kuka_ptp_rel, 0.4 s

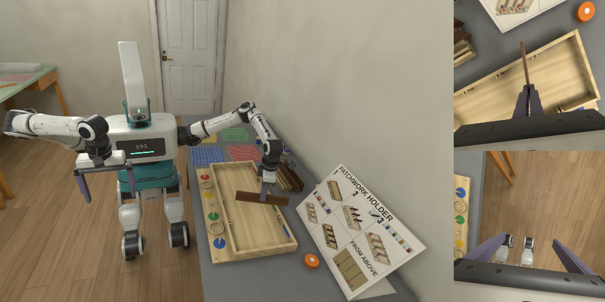R joints 135 22 -105 83 -50 98 -121, 430 -95 225, 0 0 -100, 0 -100 0, 128. L joints -24 122 19 84 120 -86 73, 434 489 103, -1 0 -100, 93 -38 -1, 5. Torso joints 214. Base. Camera 1092 82 803, -80 27 -53, 28 96 7

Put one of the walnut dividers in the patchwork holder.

L: PTP_REL {A1 -8.45, A2 8.42, A3 3.31, A4 -4.42, A5 6.03, A6 4.06, A7 14.88}
L: GRIP(0.4)
